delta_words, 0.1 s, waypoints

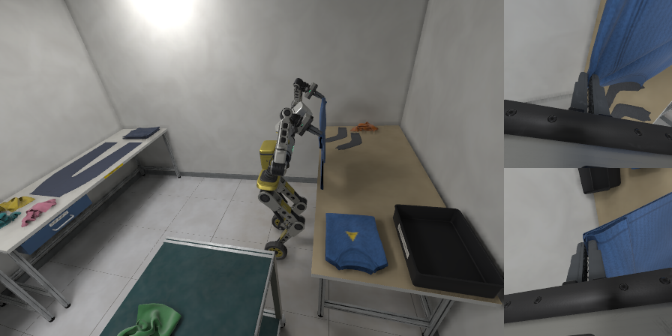R 294 574 1173, 81 54 -22, -52 84 14, 4. L 458 574 1779, 81 54 -22, -52 84 14, 4. Base. Camera 1913, -7 54 84, 99 13 0

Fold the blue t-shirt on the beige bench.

R left 24 up 1 away 6 tipaway 0 close 1 L left 23 up 1 away 7 tipaway 0 open 2 B500500500
